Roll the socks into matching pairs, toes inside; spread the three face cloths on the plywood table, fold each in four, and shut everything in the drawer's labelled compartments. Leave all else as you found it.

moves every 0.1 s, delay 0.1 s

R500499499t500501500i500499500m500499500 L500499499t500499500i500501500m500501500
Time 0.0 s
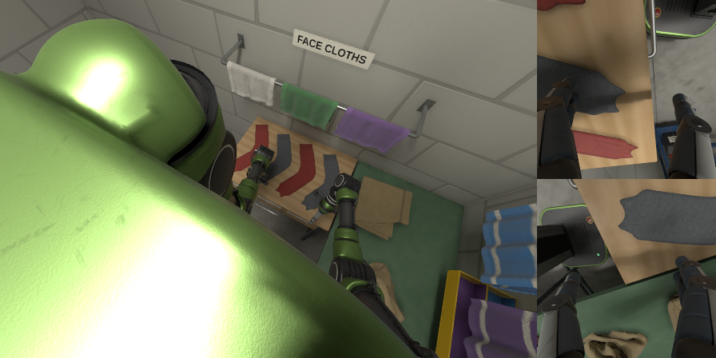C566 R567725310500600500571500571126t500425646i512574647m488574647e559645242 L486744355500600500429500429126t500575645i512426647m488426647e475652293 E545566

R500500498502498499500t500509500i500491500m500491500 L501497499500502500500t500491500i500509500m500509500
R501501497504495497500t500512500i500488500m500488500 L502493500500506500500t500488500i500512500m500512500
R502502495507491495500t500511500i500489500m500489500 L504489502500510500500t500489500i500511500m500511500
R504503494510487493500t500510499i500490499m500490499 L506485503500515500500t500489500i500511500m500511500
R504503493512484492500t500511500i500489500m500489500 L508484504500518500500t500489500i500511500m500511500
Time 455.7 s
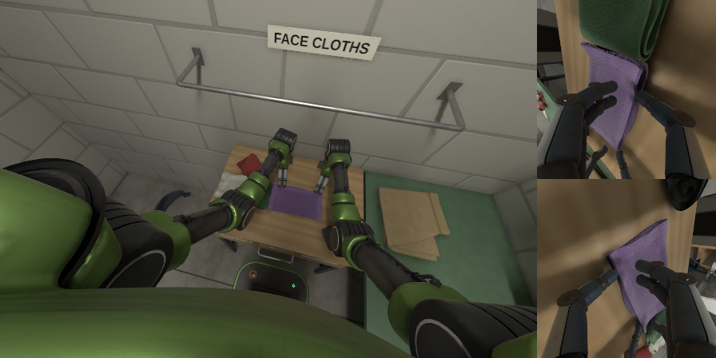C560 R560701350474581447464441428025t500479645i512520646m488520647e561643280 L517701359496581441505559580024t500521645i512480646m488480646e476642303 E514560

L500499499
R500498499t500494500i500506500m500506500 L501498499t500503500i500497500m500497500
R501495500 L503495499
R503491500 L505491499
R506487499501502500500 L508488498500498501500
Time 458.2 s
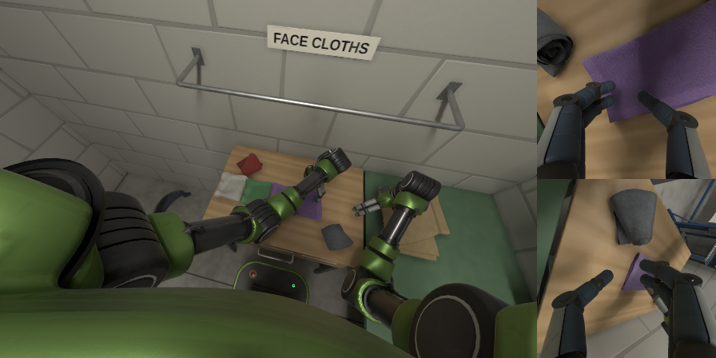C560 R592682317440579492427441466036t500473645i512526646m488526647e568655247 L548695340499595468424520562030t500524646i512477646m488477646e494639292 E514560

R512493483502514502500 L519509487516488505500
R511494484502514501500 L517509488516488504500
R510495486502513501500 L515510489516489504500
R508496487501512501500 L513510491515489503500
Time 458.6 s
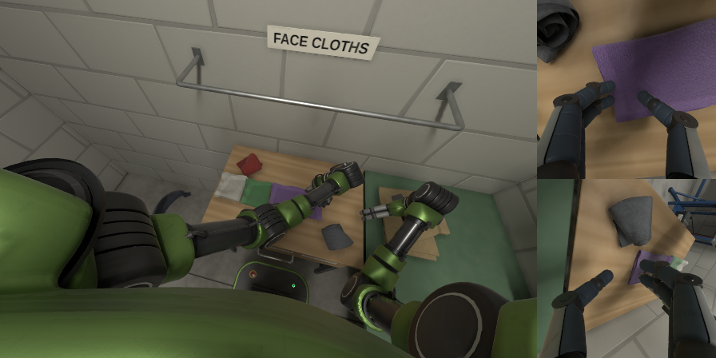C560 R598679312438578504423440477036t500473645i512526646m488526647e567656243 L555699336496599485415504552030t500524646i512477646m488477646e499637289 E514560

R505496490501510501500 L511509492513491503500
R503497492501509501500 L508507494511493502500
R501498495 L505505496508495501500
hold
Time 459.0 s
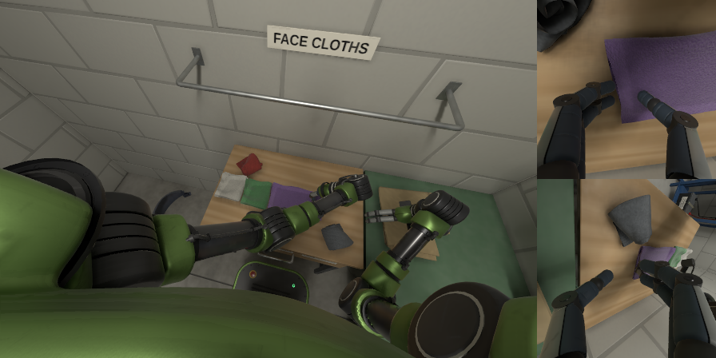C560 R601678308438577515421439488036t500473645i512526646m488526647e565656240 L560702333492600503409492540030t500524646i512477646m488477646e504635286 E514560

hold
R499499499
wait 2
L499501499
L500504499
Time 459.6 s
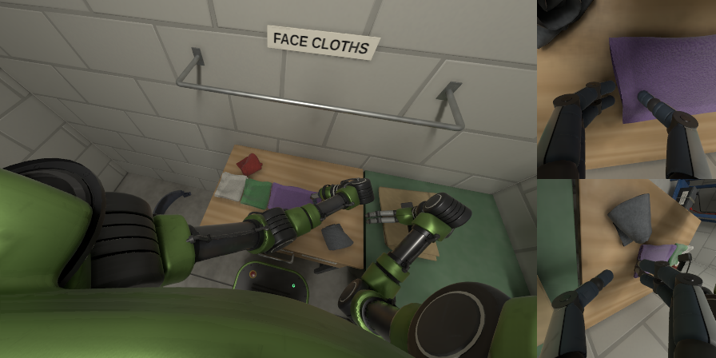C560 R601678307438577517421439490036t500473645i512526646m488526647e565657239 L560703333492599506408490537030t500524646i512477646m488477646e504635285 E514560

L501507499
L501508499500500501500
L500507499
L499505499
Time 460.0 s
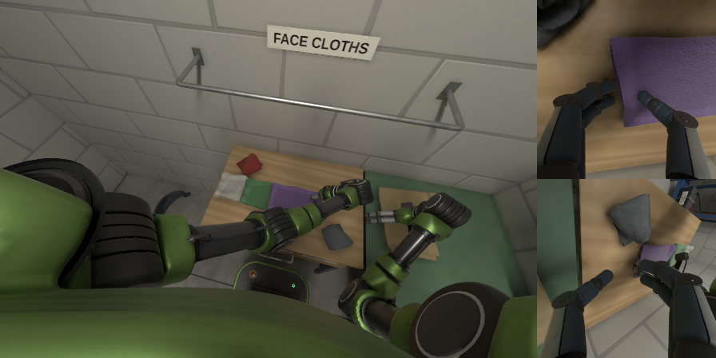C560 R601678307438577517421439490036t500473645i512526646m488526647e565657239 L561705333492599506408490537030t500524646i512477646m488477646e506634286 E514560

L498504499
L498502499i500500501
hold
L498501499t500499500
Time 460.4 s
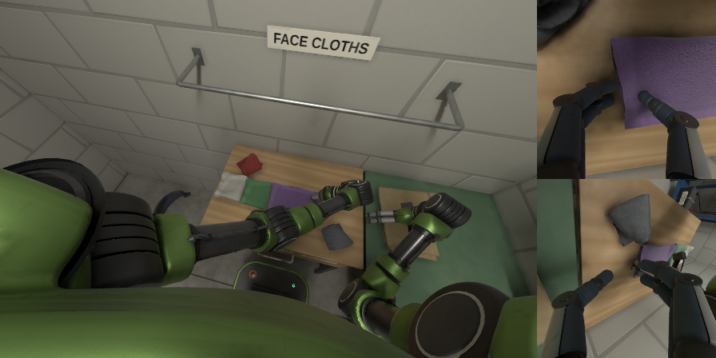C560 R601678307438577517421439490036t500473645i512526646m488526647e565657240 L561706333491599506408489537031t500525646i512477646m488477646e506633286 E514560

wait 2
Lt500495500i500504501m500503501
L496501500i500505500m500504500
L495501501t500495500m500505500
L494501501500500501500t500494500i500506500m500506500
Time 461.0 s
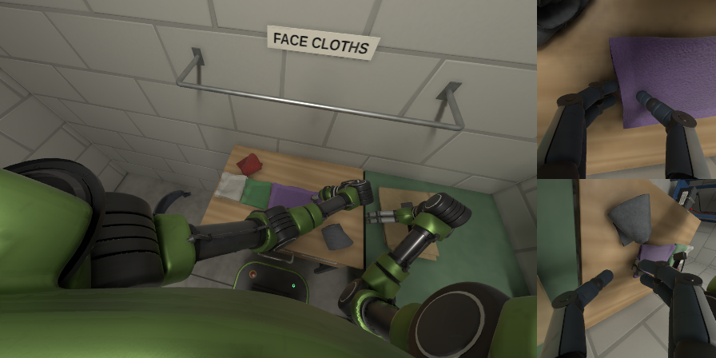C560 R601678307438577517421439490036t500473645i512526646m488526647e565657240 L561706333491599506408489537025t500522646i512480647m488479647e506633286 E514560

L494501501501500502500t500495500i500505500m500505500
L494501501501500503500t500495500i500505500m500505500
L495501501502500503500t500495500i500506500m500505500
L495501500502500504500t500495500i500505500m500505500
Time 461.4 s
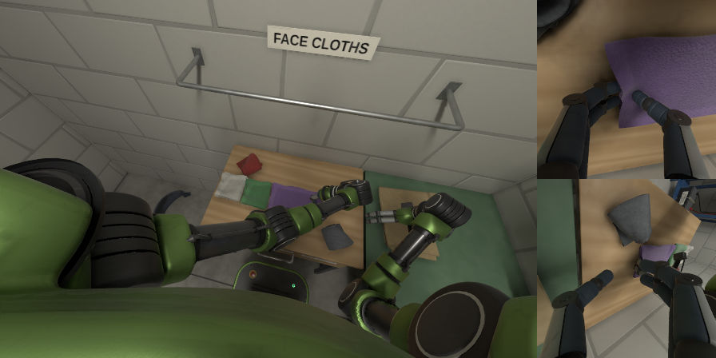C560 R601678307438577517421439490036t500473645i512526646m488526647e565657239 L559706334489599507408487537014t500516645i512485647m488485647e506633286 E514560

L495501500502500505500t500495500i500505500m500506500
L495502501502500505500t500495500i500506500m500506500
L495502501502500505500t500499500i500506499m500507499
L495502500502500505500i500507499m500503499
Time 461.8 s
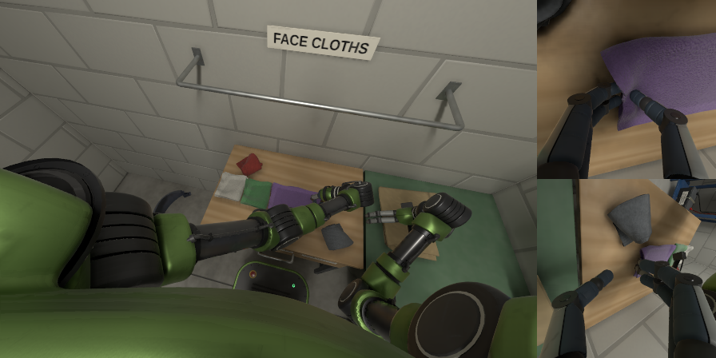C560 R601678307438577517421439490036t500473645i512526646m488526647e565657240 L559706334484598510409481537008t500513646i512489648m488487648e508632286 E514560

L495501500i500508499
L496501500501500503500
Li500508499
Lt500492497i500506497m500506498
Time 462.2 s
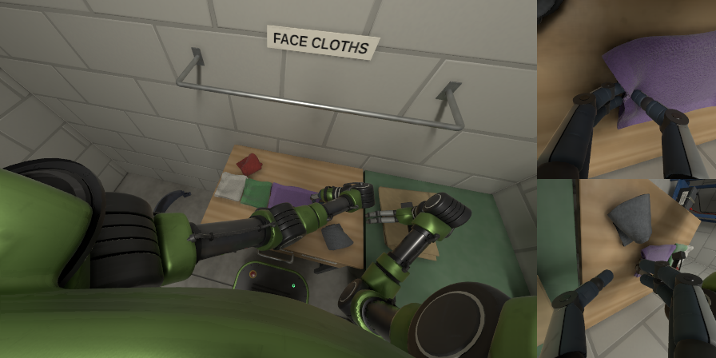C560 R601678307438577517421439490036t500473645i512526646m488526647e565657239 L558706335480597511410477536008t500515647i512493648m488487647e510630287 E514560

L497502499500500501500t500481491i500514492m500514494
Lt500472485i500521488m500521490
L498501499t500471484i500522487m500523489
Lm500518491
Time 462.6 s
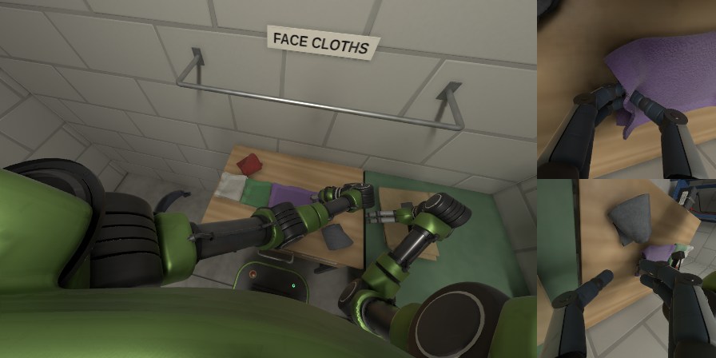C560 R601678307438577517421439490036t500473645i512526646m488526647e565657239 L558706334478597511410476536000t500511644i512495647m488494645e511629287 E514560

Lt500475486
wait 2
L498498500500500496500
L497496500499500491500
L495494500499500485500
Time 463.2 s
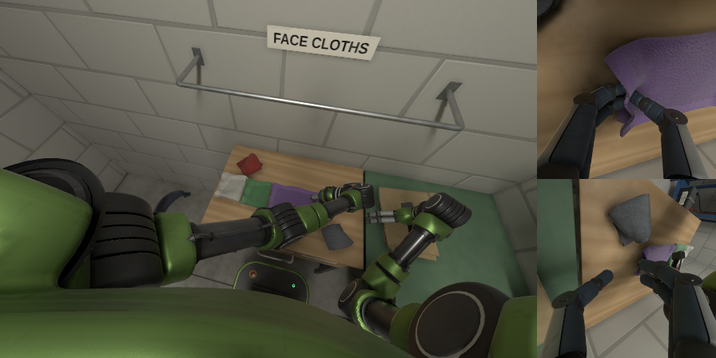C560 R601678307438577517421439490036t500473645i512526646m488526647e565657239 L558706334479597511410476536000t500511644i512495647m488494645e511629287 E514560

L493491500498500481500
L491488500498500479500
L489486501498500478500
L487484502498500478500
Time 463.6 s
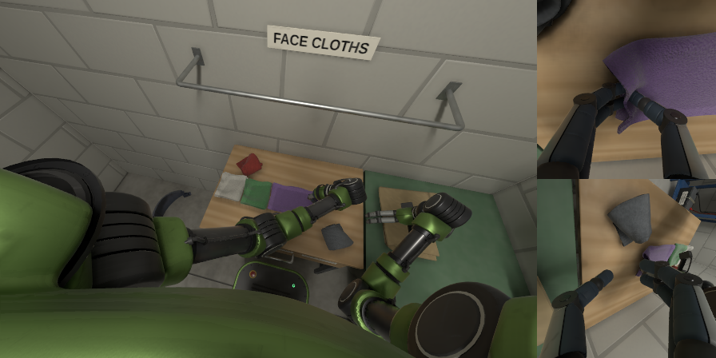C560 R601678307438577517421439490036t500473645i512526646m488526647e565657239 L557704335498600509407495537000t500510644i512495647m488494645e498640283 E514560

L485483502499500478500
L481482503499500479500
L476482503499500480500
L474483504499499481500
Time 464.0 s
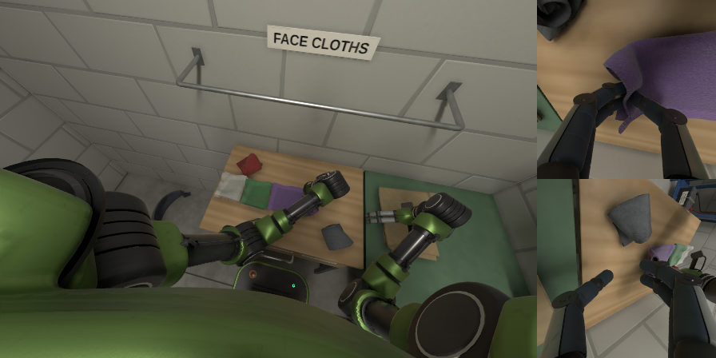C560 R601678307438577517421439490036t500473645i512526646m488526647e565657239 L552698336526596507409521536000t500510644i512495647m488494645e483649279 E514560

L472485505498499482500
L470487506497498484500
L468489507496497487500
L467491507495497488500
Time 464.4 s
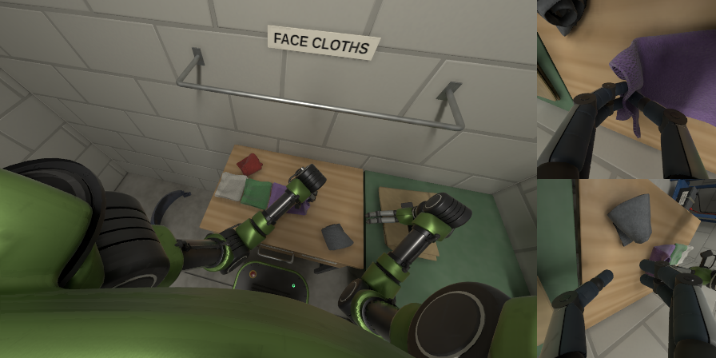C560 R601678307438577517421439490036t500473645i512526646m488526647e565657239 L544693338545589505415540534000t500509644i512495647m488494645e470654275 E514560

L466493507495496488500
L467496507495497488500
L467499507494496488500
L468502506494497488500
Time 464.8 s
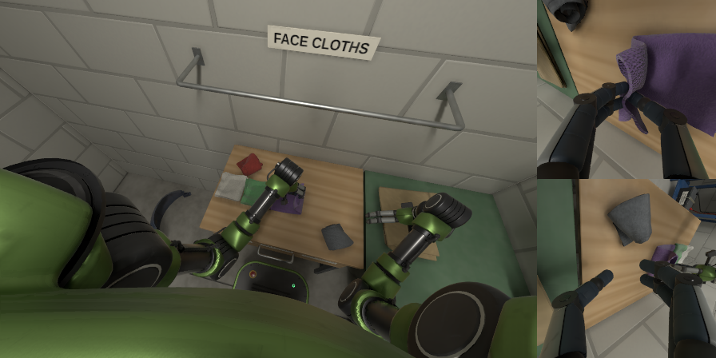C560 R601678307438577517421439490036t500473645i512526646m488526647e565657239 L534691340555584503419552529000t500509644i512495647m488494645e462656271 E514560

L469504506494497488500
L472506506495497489500
L475506505495497490500
L479506504496498492500
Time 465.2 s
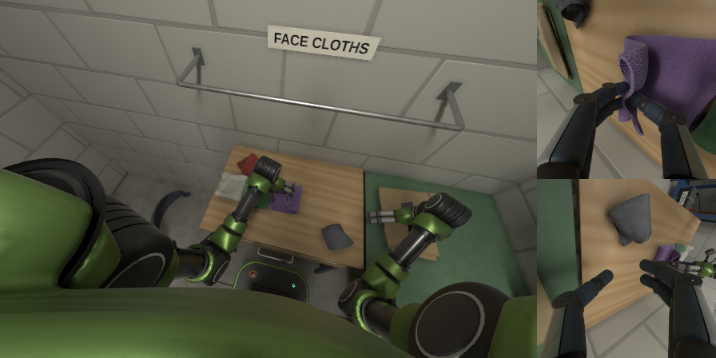C560 R601678307438577517421439490036t500473645i512526646m488526647e565657239 L524692342567574499427566521000t500509644i512495647m488494645e456657267 E514560

L484505502497498494500
L490504501
hold
hold
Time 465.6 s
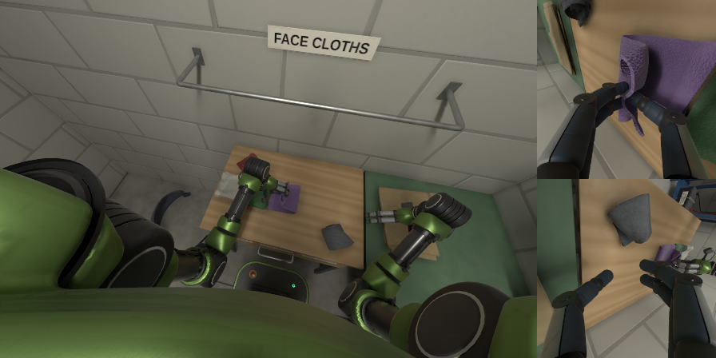C560 R601678307438577517421439490036t500473645i512526646m488526647e565657239 L519693343572570498432571517000t500509643i512495647m488494645e454657265 E514560

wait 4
L499499499500500499500
L495501500499500498500
L491503501498500496500
L486506501497500495500
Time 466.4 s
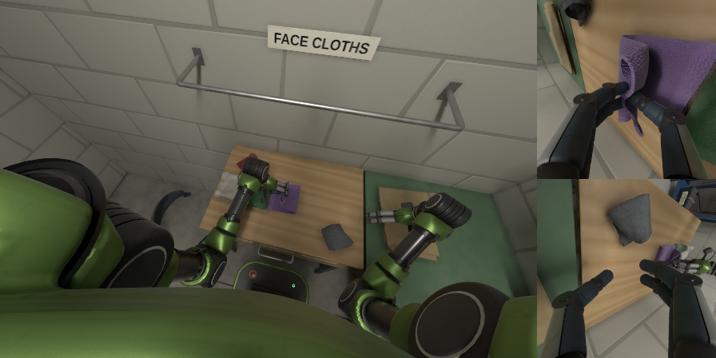C560 R601678307438577517421439490036t500473645i512526646m488526647e565657239 L518694344572569498432571517000t500509643i512495647m488494645e453657265 E514560

L484509502496500493500
L484510502496500493500
L485511502496499493500
L488511501497499494500
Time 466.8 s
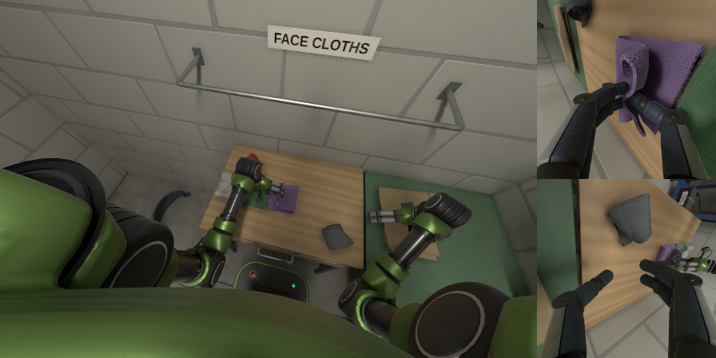C560 R601678307438577517421439490036t500473645i512526646m488526647e565657239 L514696344577564495437577514000t500509643i512495647m488494645e452657264 E514560

L490510500497499496500
L493508500498499497500
L495506500498499498500
L497504500
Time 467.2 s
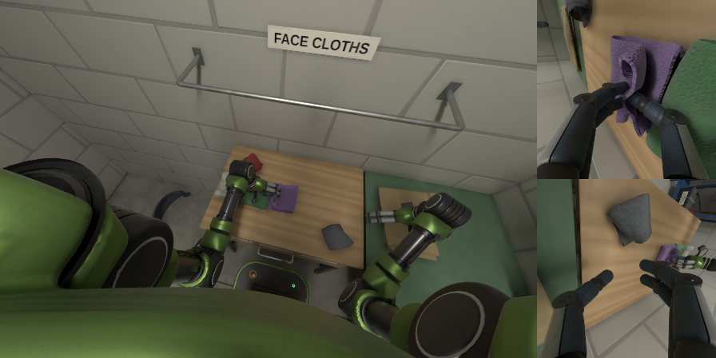C560 R601678307438577517421439490036t500473645i512526646m488526647e565657239 L511699345580559493441580511000t500509643i512495647m488494645e452657264 E514560

hold
hold
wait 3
L500497499t500480489i500518490m500513493
L500495499t500493496i500504496m500501498
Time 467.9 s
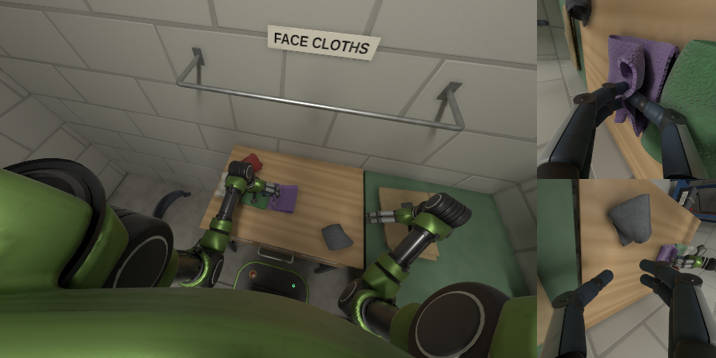C560 R601678307438577517421439490036t500473645i512526646m488526647e565657239 L510701345581558493442581509000t500509643i512495647m488494645e452657264 E514560

L500494499t500509501i500488499m500488501
L501495499t500515502i500483500m500483502
L502496499t500518503i500483500m500483502
L502496499t500511502m500490502
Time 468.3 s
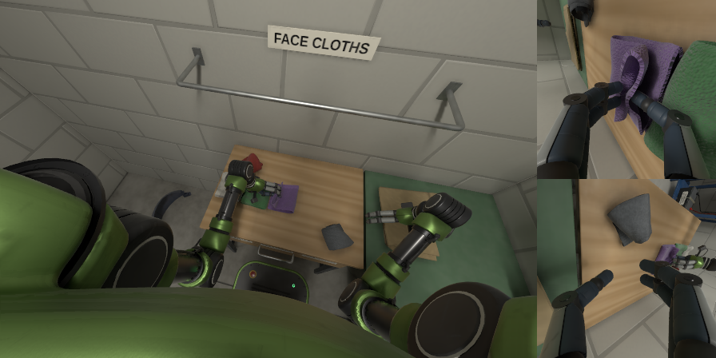C560 R601678307438577517421439490036t500473645i512526646m488526647e565657239 L510699345581558493442581509011t500515644i512487646m488486645e452657264 E514560

L502496499t500504500i500496500m500496500
L502496499
L502496499t500499500m500501500
hold
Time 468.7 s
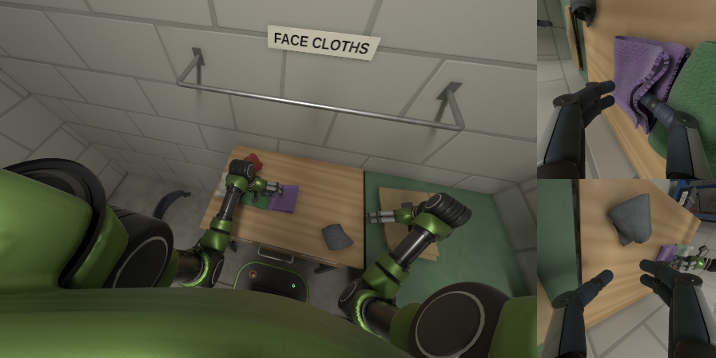C560 R601678307438577517421439490036t500473645i512526646m488526647e565657239 L511698345581558493442581509031t500525645i512476646m488477646e452657264 E514560

hold
L500498499
hold
hold
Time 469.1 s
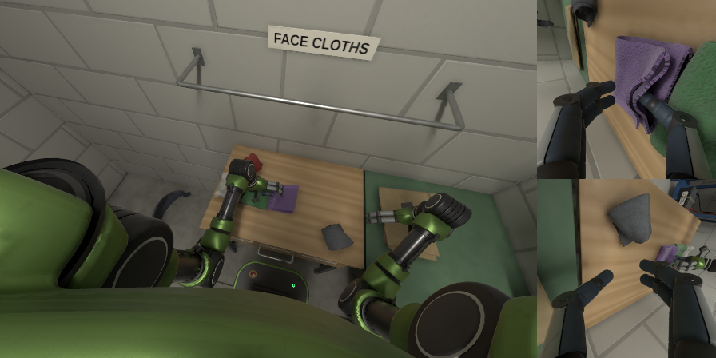C560 R601678307438577517421439490036t500473645i512526646m488526647e565657239 L512698345581558493442581509030t500524646i512477646m488477647e452657264 E514560

hold
L495500500t500504500i500496500m500495500
R499499498 L491499501t500513500i500488500m500487500
R498499497 L486498502t500521500i500480500m500479500
R497499497 L483497502t500525500i500474500m500474500
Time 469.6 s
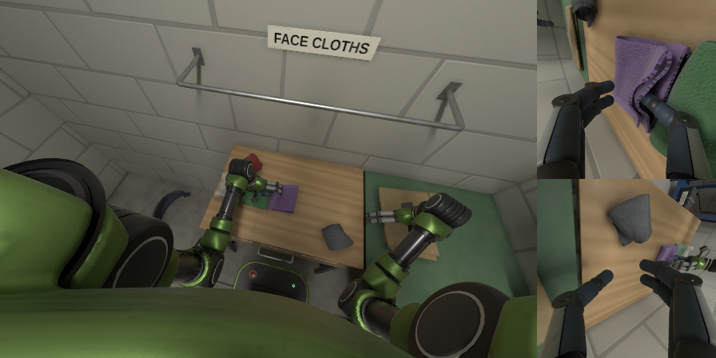C560 R601678307438577517421439490036t500473645i512526646m488526647e565657239 L511697345581558493442581509033t500526646i512475646m488475647e452657264 E514560

L481496502t500522500i500477500m500477500
R496500498500501500500 L480495503t500518499
R496500499 L481495503t500516498
R494500500500503501500 L482494504501501502500t500515498
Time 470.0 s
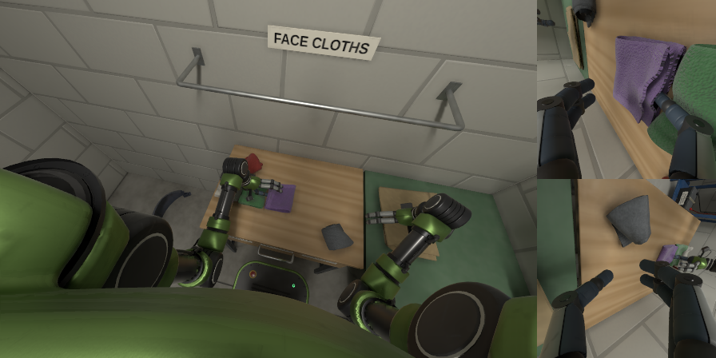C560 R601678307438577517421439490036t500473645i512526646m488526647e565657239 L505696346581558493442581509085t500549646i512447647m488447647e451657264 E514560

R489500504501508502500 L484491505503503506500t500514498
R483501507501514504500 L486488507506505510500t500512498
R475502510501518506500 L488484508509507513500
R470503512501520507500 L489481510510508514500t500504499
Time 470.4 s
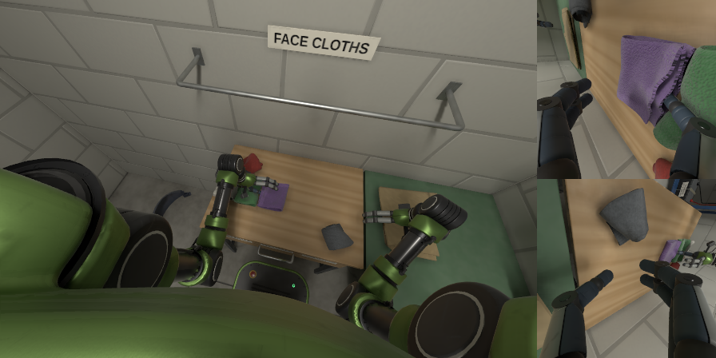C560 R598678307438576520422438494036t500473645i512526646m488526647e563657237 L500694348579561493440579512098t500560645i512445647m488444647e451657265 E514560

R468504511501520507500 L490480511510508515500t500497501
R469504510501520506500 L490480512509508515500t500493501
R470504509500520506500 L491482513509508515500t500492501
R470504507500520507500 L490483515509508515500
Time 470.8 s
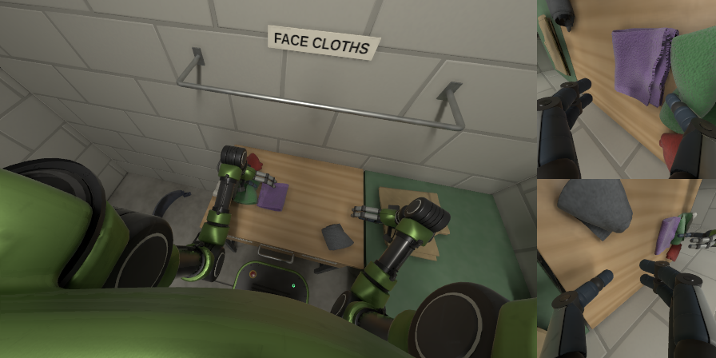C560 R588679312440571537428432513036t500473645i512526646m488526647e557657231 L496688352565575494428564527101t500563645i512445647m488444647e453657269 E514560

R471504507500521507500 L491485516509508515500
R471505506500521507500 L490486516509508515500
R472505505500520507500 L491488516509508515500
R472506504500520507500 L490490517509508515500
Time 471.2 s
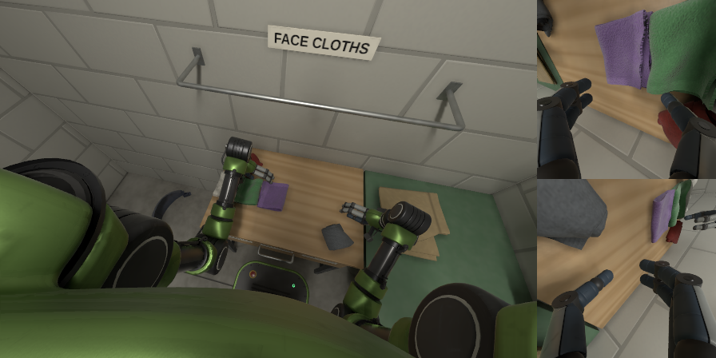C560 R579681315444567549437428527036t500473645i512526646m488526647e552657224 L493683356553585497422550538096t500558645i512445647m488444647e455656274 E514560

R472506502499520507500 L491491517509508515500
R472506501499520507500 L491492517509508515500
R472506500499520507500 L491494517508508516500
R473506499499520507500 L492495518508509516500
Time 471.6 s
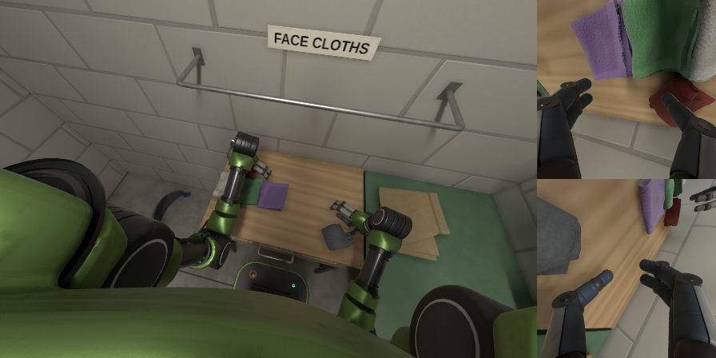C560 R569683317453563562452423543036t500473645i512526646m488526647e549655215 L489680363535594502419529552096t500558645i512445647m488444647e457655277 E514560

R474506499498520507500 L492498518508509516500
R474506499498520507500 L492500517508509516500
R475506498498520507500 L493501517509508516500
R475506497497520507500 L493502517508508516500
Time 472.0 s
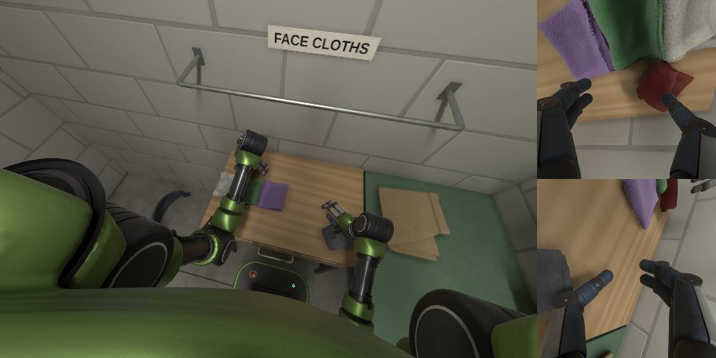C560 R560685318464561570470421553036t500473645i512526646m488526647e550654207 L486679369518598508422509562096t500558645i512445647m488444647e459654280 E514560

R476506497497520506500 L494503516508508516500
R477506496497520506500 L494504515508508516500
R478505496497520506500 L495505513508508517500
R479505496497520507500 L495506512508507517500
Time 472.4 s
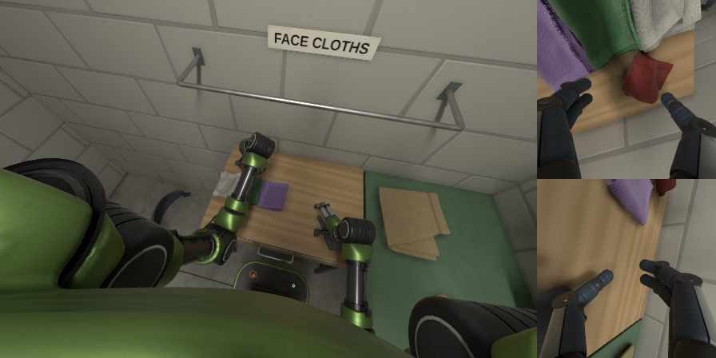C560 R552687317477562575489421561036t500473645i512526646m488526647e554652201 L483680375501599516428489569096t500558645i512445647m488444647e461654280 E514560

R481505497497519506500 L496507510508507516500
R483504497497517505500 L496508509507506514500
R486503498497514504500 L497507507505505512500
R490502498498510504500 L498505505504504509500
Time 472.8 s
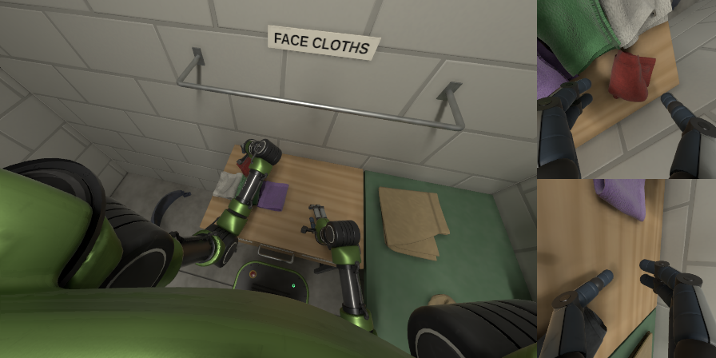C560 R546689316490563577508424564036t500473645i512526646m488526647e560651199 L481683380484595525438470572096t500558645i512445647m488444647e461654279 E514560

R494501498
R497500498499503501500
hold
hold
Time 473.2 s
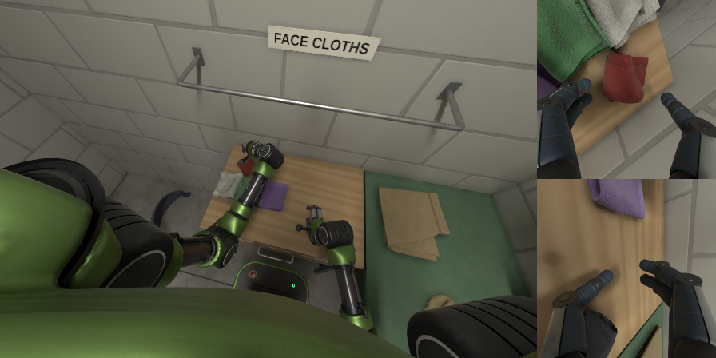C560 R544690316495565576516425564036t500473645i512526646m488526647e562652200 L481684381477593529443463573096t500558645i512445647m488444647e462654278 E514560

hold
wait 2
L498504502499501499500t500496500i500502500m500503499
L497510505498501499500t500494501i500504500m500502500
L496516508497502497500t500497501i500502500
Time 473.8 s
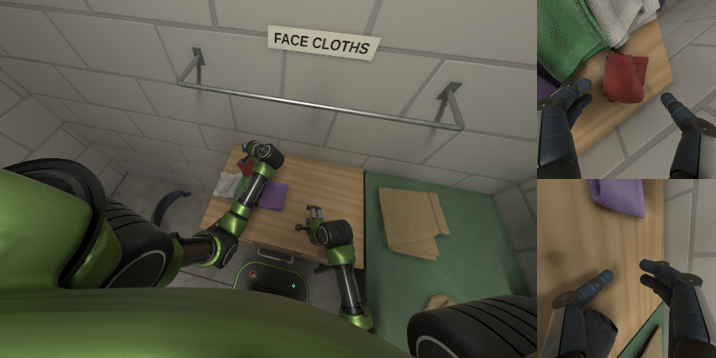C560 R544690316495565576516426565036t500473645i512526646m488526647e562652200 L481684381478593529443464574095t500557645i512445647m488445647e462654278 E514560

L495520510496502496500t500499500m500501500
L495521509495502496500
L496521507495502497500
L497520504496502497500
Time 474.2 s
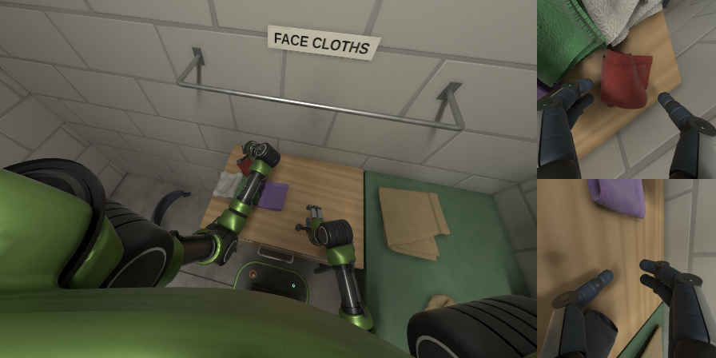C560 R544690316495565576516426565036t500473645i512526646m488526647e562652200 L480691384482595525443469576089t500554646i512447647m488447647e461654280 E514560

L498519503
L498517502
L498516502499500499500
L498513501
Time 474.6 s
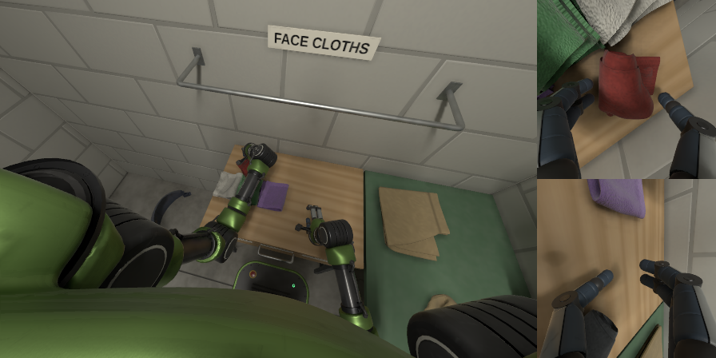C560 R544690316495565576516426565036t500473645i512526646m488526647e562652200 L479698386484596522444473578089t500554645i512447647m488447647e461654282 E514560

L499511501499500499500
L499509500499500499500
L500506500
L500503499
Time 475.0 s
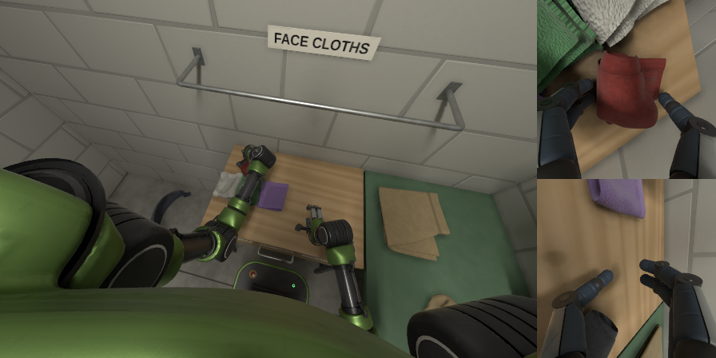C560 R544690316495565576516426565036t500473645i512526646m488526647e562652200 L478702386485597520444475579089t500554645i512447647m488447647e461653282 E514560

L500501499
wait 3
Lt500498500i500502500m500502500
Lt500494500i500505500m500505500
hold
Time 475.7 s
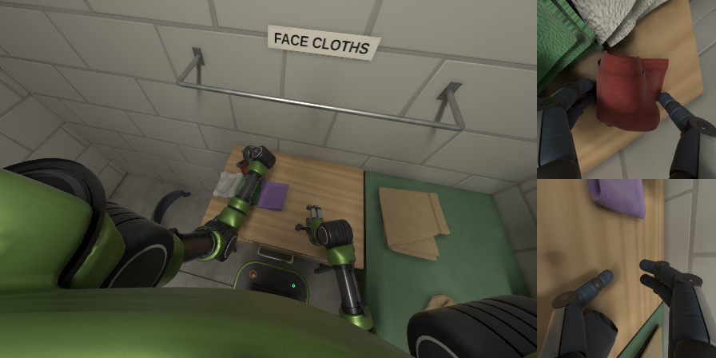C560 R544690316495565576516426565036t500473645i512526646m488526647e562652200 L479703387485597520443475579089t500554645i512447647m488448647e461653283 E514560

Lt500494500i500505500m500505500
Lt500495500i500505500m500505500
Lt500495500i500505500m500505500
Lt500495500i500505500m500505500
Lt500495500i500505500m500505500
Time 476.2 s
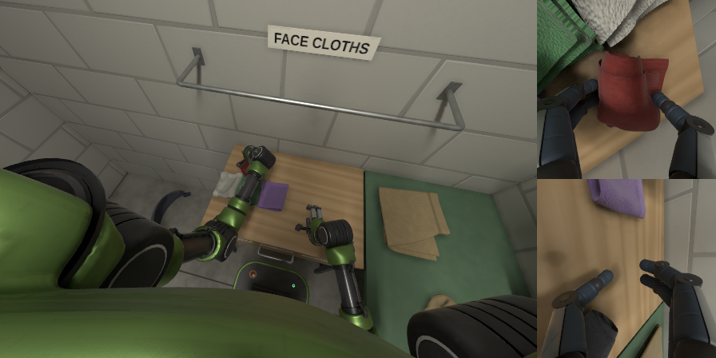C560 R544690316495565576516426565036t500473645i512526646m488526647e562652200 L479703386485597520443475579071t500544645i512456646m488456647e461653283 E514560

Lt500495500i500505500m500505500
Lt500495500i500505500m500505500
Lt500495500i500505500m500505500
Lt500495500i500505500m500505500
Lt500495500i500505500m500505500
Lt500495500i500505500m500505500
Lt500495500i500505500m500505500
Lt500495500i500505500m500505500
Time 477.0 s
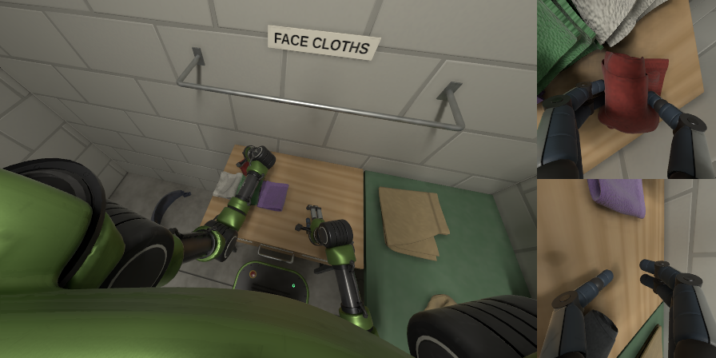C560 R544690316495565576516426565036t500473645i512526646m488526647e562652200 L479703387486597520443475579051t500533645i512465647m488466647e461653283 E514560

Lt500495500i500505500m500505500
Lt500495500i500505500m500505500
Lt500495500i500505500m500505500
Lt500495500i500505500m500505500
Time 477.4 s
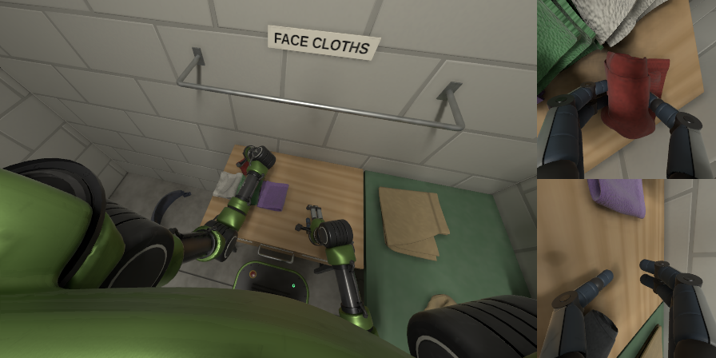C560 R544690316495565576516426565036t500473645i512526646m488526647e562652200 L479703387485597520443475579040t500528645i512470647m488471647e461653283 E514560

Lt500495500i500505500m500505500
Lt500495500i500505500m500505500
Lt500495500i500505500m500505500
Lt500495500i500505500m500505500
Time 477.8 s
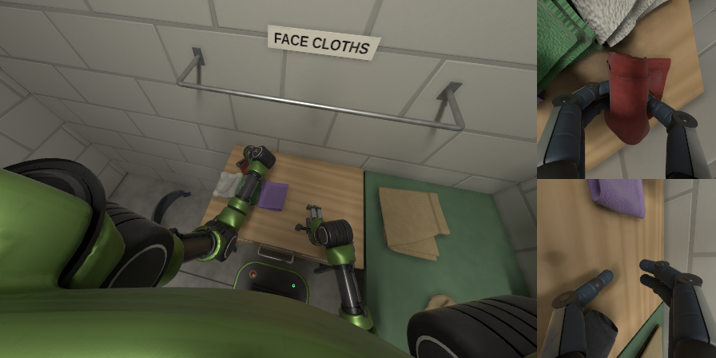C560 R544690316495565576516426565036t500473645i512526646m488526647e562652200 L479703387486597520443475579030t500523646i512475647m488476647e461653283 E514560

Lt500495500i500505500m500505500
Lt500495500i500505500m500506500
Lt500494500i500506500m500506500
Lt500494500i500506500m500506500
Lt500493499i500506499m500506499
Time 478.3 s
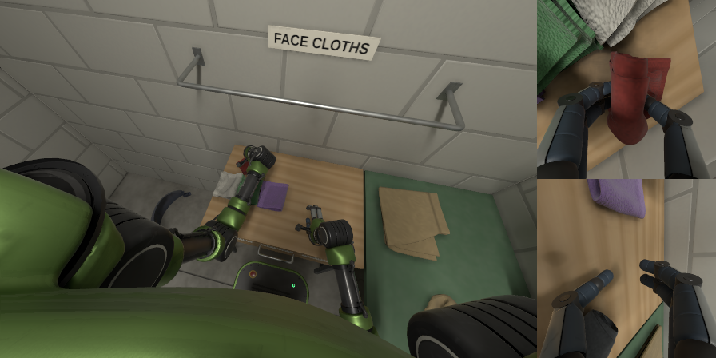C560 R544690316495565576516426565036t500473645i512526646m488526647e562652200 L479703387486597520443475579020t500518646i512480647m488481647e461653283 E514560

Lt500498499i500507499m500507499
Lt500498499i500507499m500507499
Lm500507499
Li500507499m500507499
Lt500497499i500507499m500507499
Li500507499m500508499
Li500508499m500508499
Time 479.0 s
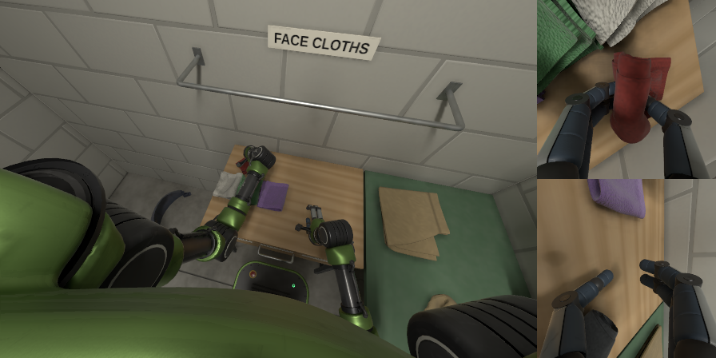C560 R544690316495565576516426565036t500473645i512526646m488526647e562652200 L479703387485597520443475579015t500519647i512487648m488487648e461653283 E514560

Li500508499m500503499
Lt500495498i500504498m500505498
Lt500488496i500509496m500510496
Lt500482493i500513494m500515494
Lt500479492i500515493m500517493
hold
L500501499t500481492
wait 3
